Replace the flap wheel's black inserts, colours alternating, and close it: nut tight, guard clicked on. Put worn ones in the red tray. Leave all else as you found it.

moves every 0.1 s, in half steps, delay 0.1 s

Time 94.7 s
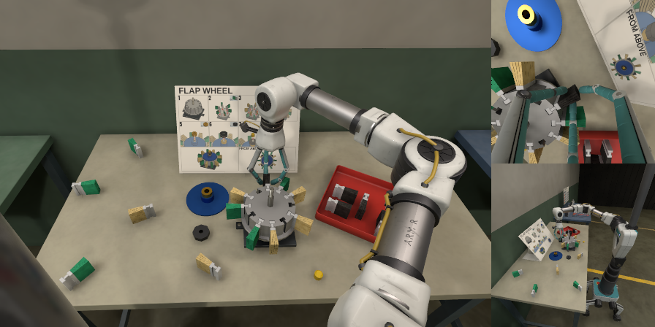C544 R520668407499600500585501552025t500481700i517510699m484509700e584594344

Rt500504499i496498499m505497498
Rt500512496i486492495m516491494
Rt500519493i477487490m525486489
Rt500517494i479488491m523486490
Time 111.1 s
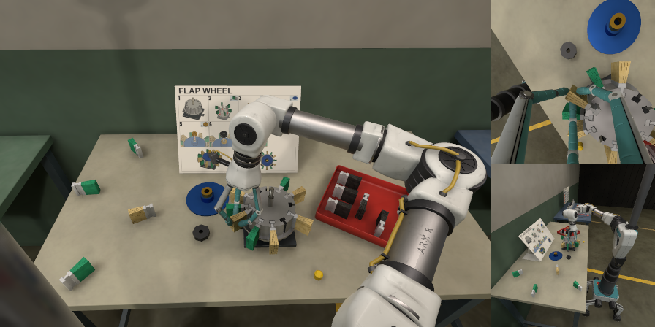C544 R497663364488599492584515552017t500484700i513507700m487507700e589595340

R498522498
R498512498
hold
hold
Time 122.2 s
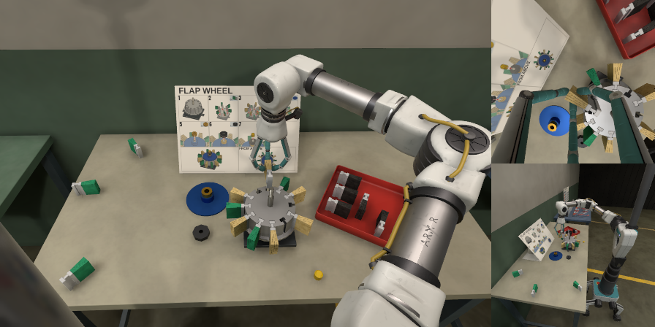C544 R521654407501599515503515401017t500485699i513507699m487507699e587582338

R496502498
R496506498
R496506498
R498506496
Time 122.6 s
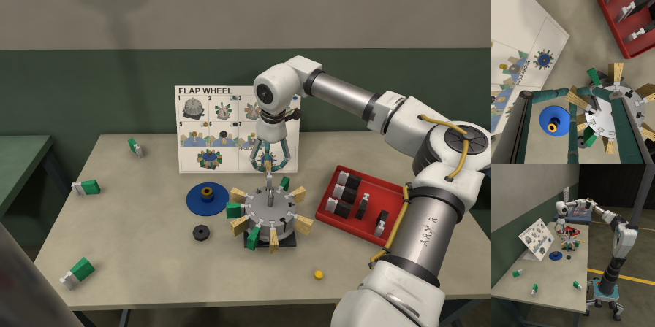C544 R520655407501599515503515401017t500485699i513507699m487507699e587583338

R498504496
R496502498
R496502498
R496502498
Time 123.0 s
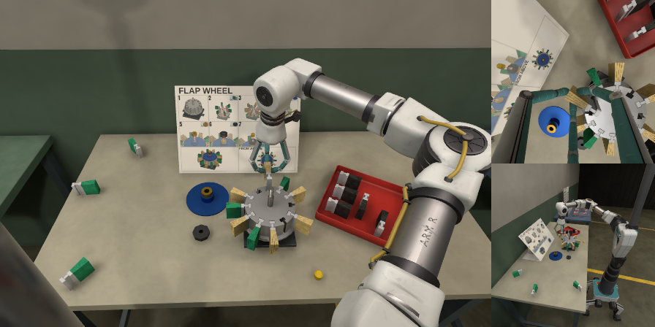C544 R520656407501599515503515401017t500485699i513507699m487507699e587583339

R498502498
hold
hold
R498498498
hold
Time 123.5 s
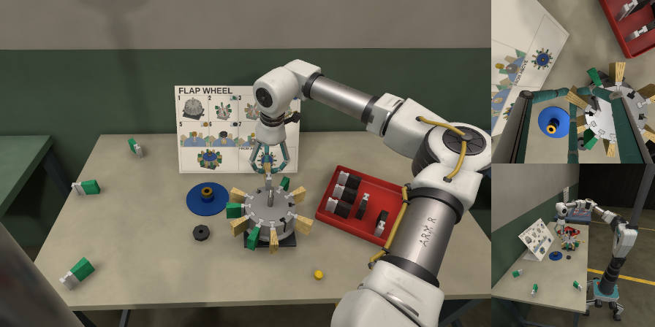C544 R520657407501599515503515401017t500485699i513507699m487507699e587584339

hold
R498500498
R498502498
R498502498
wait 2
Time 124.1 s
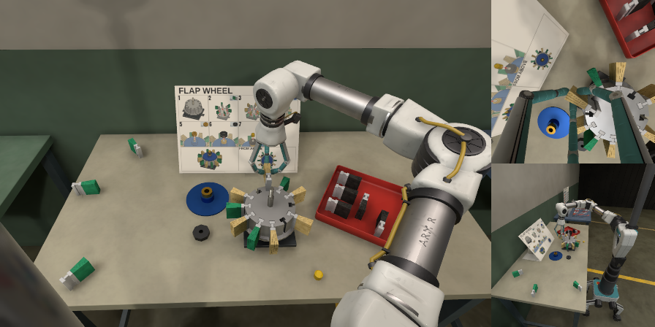C544 R520657407501599515503515401017t500485699i513507699m487507699e587584339

hold
R498506498
R498514498
R498526496
R498534498e504512500
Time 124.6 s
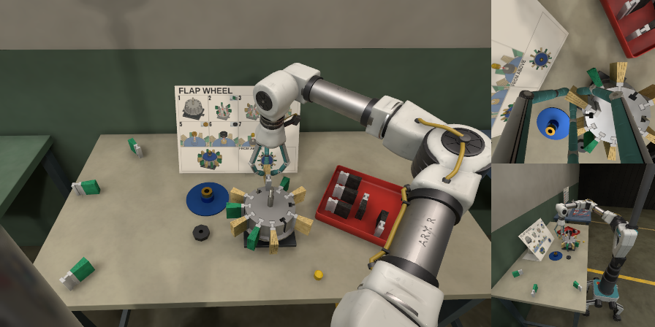C544 R520659407501599515503515401017t500485699i513507699m487507699e587584339

R498538498
R498536498
R498530498
R498524498t500499501i498499501m502499501
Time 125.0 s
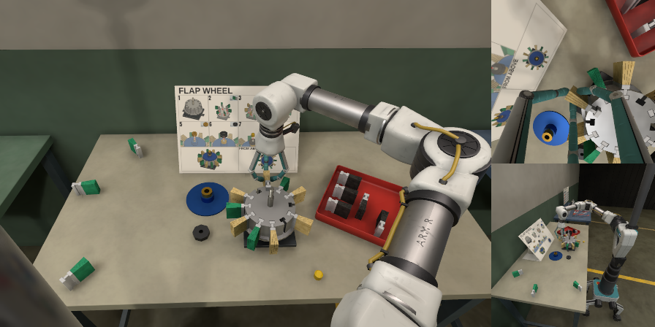C544 R520665407501599515503515401017t500485699i513507699m488507699e587586339

R500520498500500500500i496500501
Ri494501501m504501502
Ri491501500m507501501
Ri489501498m510501499
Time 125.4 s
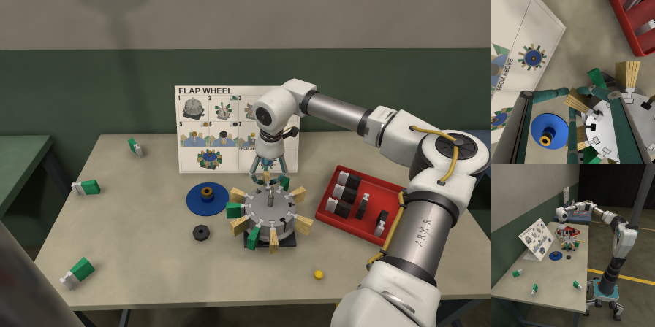C544 R520669407501599515503515401019t500484700i513507701m486507701e588588339

R496496498i488500496m512500496
hold
hold
R498496496502500500500
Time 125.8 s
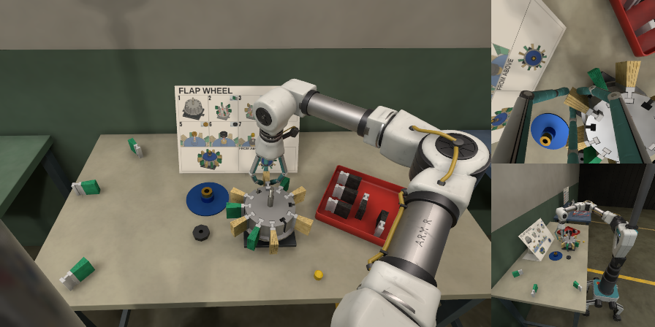C544 R520669407501599515503515401018t500484700i513507701m486508701e588588339

R498496496504500500500
R498496496504500500500i498499498m503499498
R498496496504500500500i497498497m505498496
R498500496i495497496
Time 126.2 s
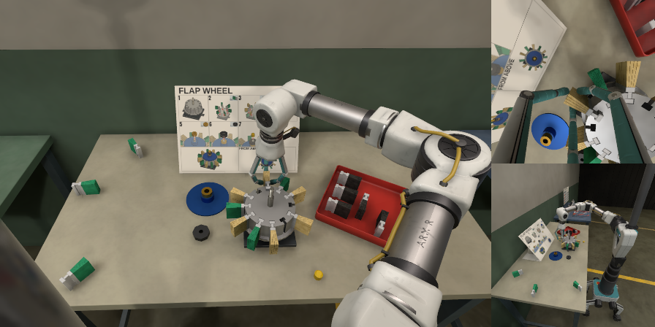C544 R520669407501599517503517402019t500484700i514507700m486507701e588588339

R498502498i492498496m508498496
R498506498i490498496m510498496
R498508498i488499497m512499497
R498508498
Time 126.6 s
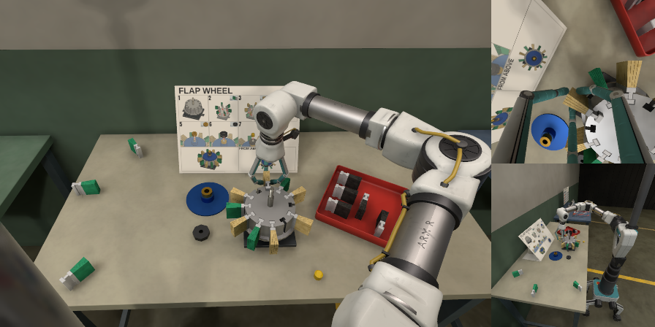C544 R520670407501598518503518402018t500484700i513506698m487506698e589588339

R498506498
R498506498
R498506498i498501501m503500500
Ri498502502m506500501
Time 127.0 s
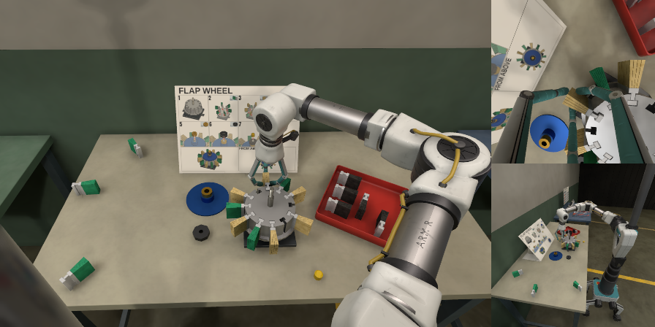C544 R520671407501598518503518402017t500484700i512506699m486507699e589589339

R500502498i496503502m508499501
Ri495503501m512498500
Ri493503499m514497497
Ri491502496m515497494
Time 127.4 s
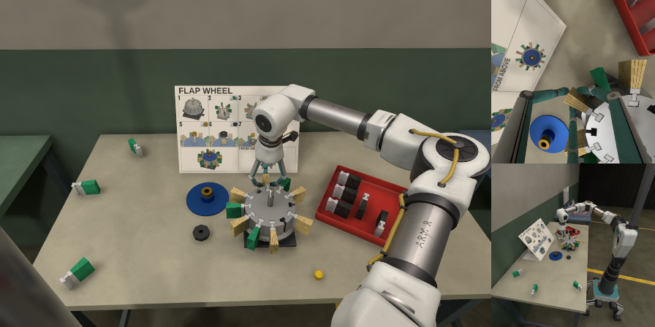C544 R520672407501598518503518402019t500484700i513507702m486507702e588589339

Ri493502497m510498496
Ri498501499m503500499
Rt500499500i501500501m499500501
Rt500498500i502501501m499501501
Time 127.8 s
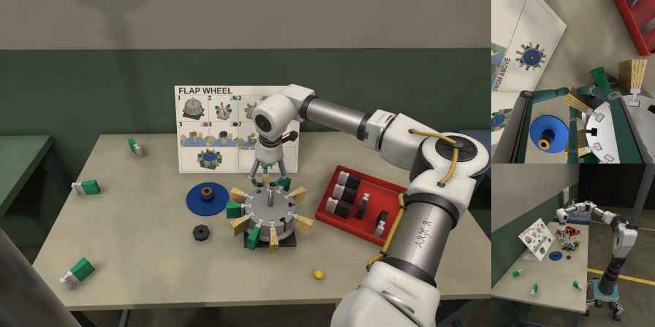C544 R520672407501598518503518402018t500484700i513507701m487507701e588589339

Rt500497500m499501500
Rt500497500i504503500m499502500
Rt500495500i508505500m495503499
Rt500495500i510507499m493505498
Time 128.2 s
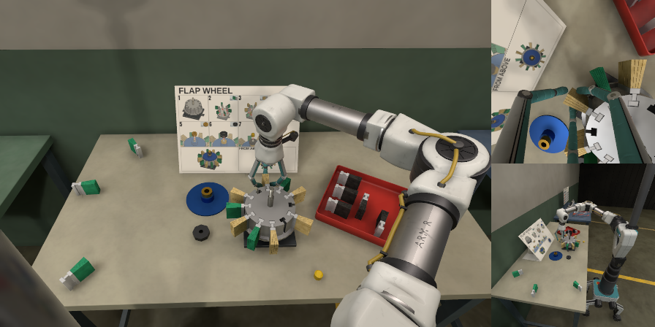C544 R520672407501598518503518402023t500480700i513507701m484509702e588589339

Rt500498500i510507499m496503498
Rt500501499i511507498m500500498
R502494494i511507499
R502476494i511508500m502499499
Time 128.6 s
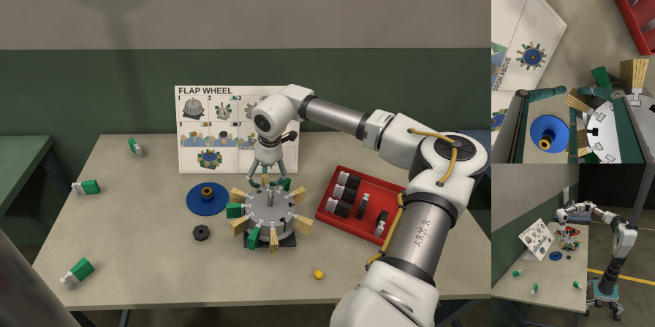C544 R519672407501598518503518402029t500478700i514507698m480512700e588589339

R504454494i512509502
R504438494i512509502
R500432496i508505502
R496432498i496497500
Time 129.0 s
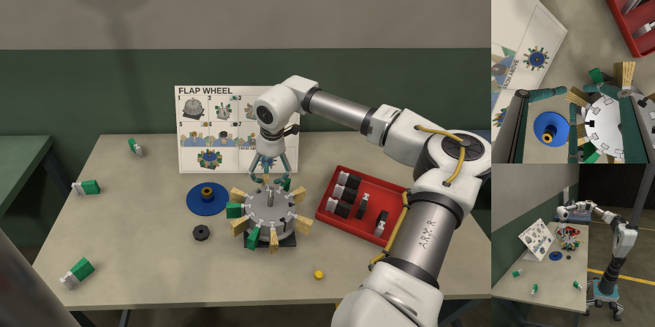C544 R521664407501598518503518402037t500478699i526516699m481511699e589587338

R494436500i493495500e496470494
R496456498i492495500e496478496
R498478498e500494498
Re502506500
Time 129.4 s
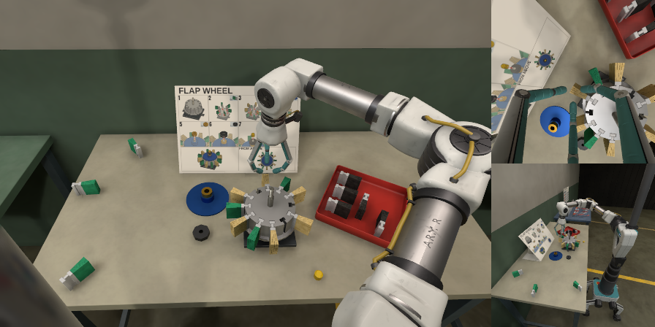C544 R520655407501598518503518402032t500478699i520512699m481511699e588582337

R498496500
hold
R490498493500494500500t500497500i503501500m498501500
R460500477498466500500
R425502458496436500500
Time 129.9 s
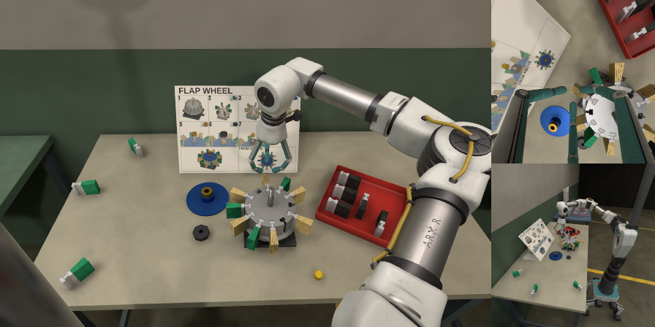C544 R520654407500598518504518402032t500478699i519511700m480511699e588582337

R398502444494414500500i501501500
R390502442494408502500e468508526
R388502440494406502500
R390502442494406500500
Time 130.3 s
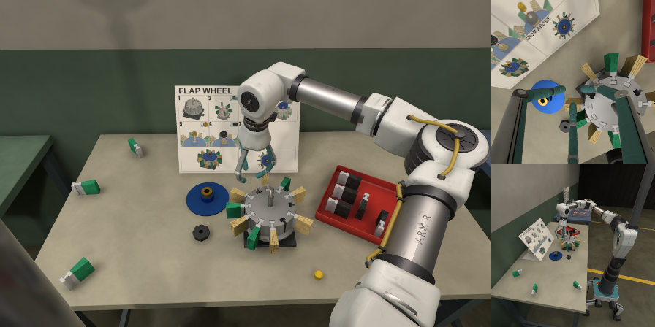C544 R504655398493599513547515413036t500476699i521512700m479512699e584583341

R388502442494406498500
R388504442494406498500
R386506441494406496500
R388508442494406496500
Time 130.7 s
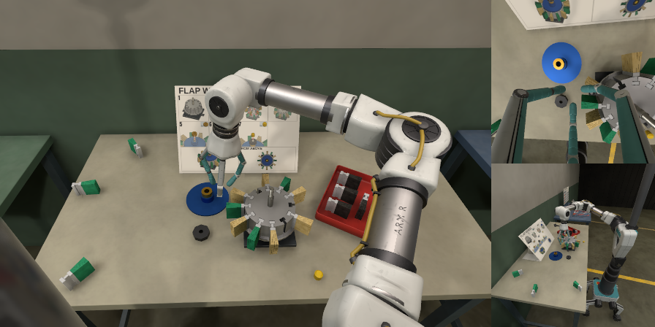C544 R486656389490599505585511448037t500476699i521513700m479512699e572585348

R386510439496404496500e399506539
R386512439496406494500
R386512439498406494500
R386512439498406494500
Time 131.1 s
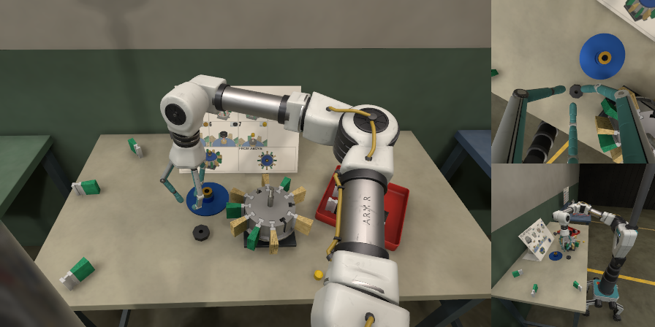C544 R464658377494600496599507512037t500476699i521513700m479512699e554586356

R386512439500406494500
R386512437502406494500
R386512435502406494500
R386512435502406496500
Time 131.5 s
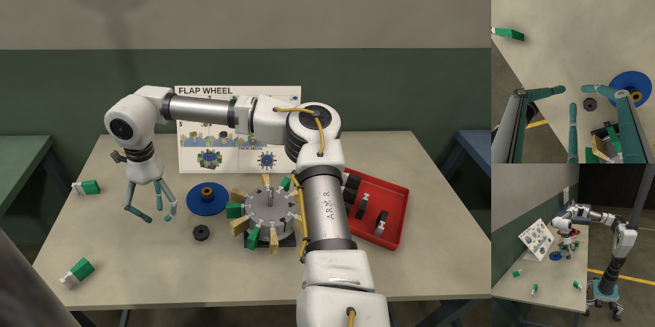C544 R446660367501600493580503559037t500476699i521513700m479512699e531587359

R386512437504406496500
R386514435506406496500
R388514436506406496500
R388512436506406498500
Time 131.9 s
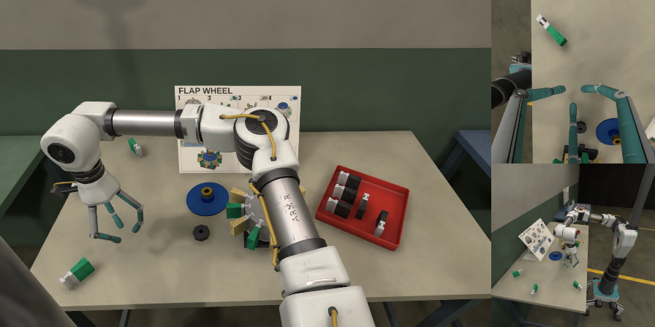C544 R426663356507600497533500594037t500476699i521513700m479512699e507589357

R390512436506404498500
R396512438508410501500
R429508457506438500500
R465502479
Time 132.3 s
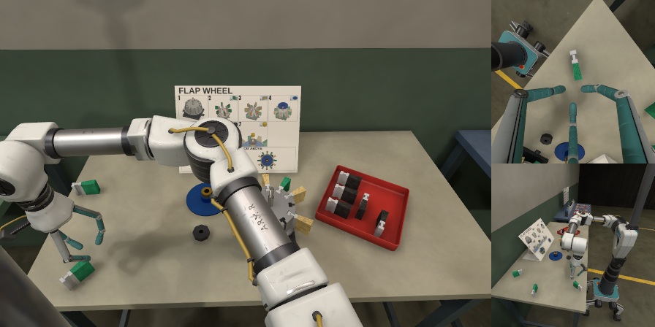C544 R404666344508599507468496595037t500476699i521513700m479512699e487590349

hold
R502498498500498502500
hold
hold
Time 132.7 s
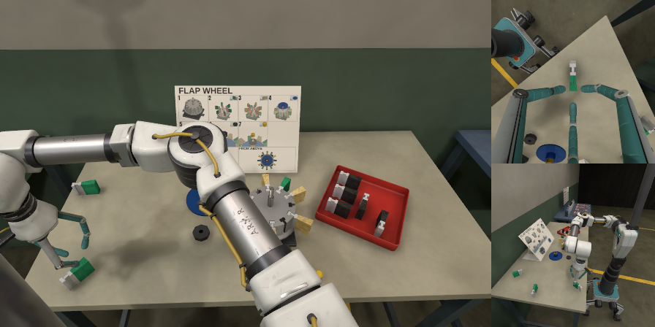C544 R399667342506599509456495590037t500476699i521513700m479512699e483590347

hold
hold
R502498498
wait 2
R502498498
hold
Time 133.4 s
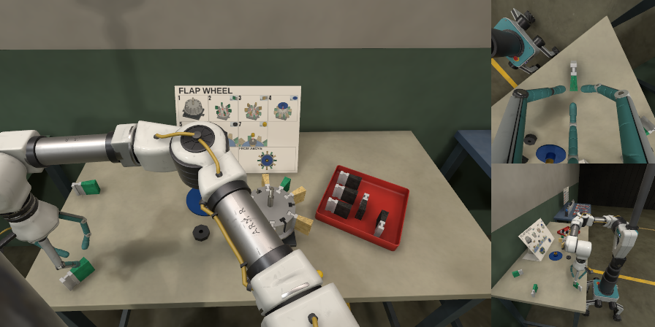C544 R400667342506599509456495590037t500476699i521513700m479512699e484590348

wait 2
R498516498
R496534498
R496548498
R498550498
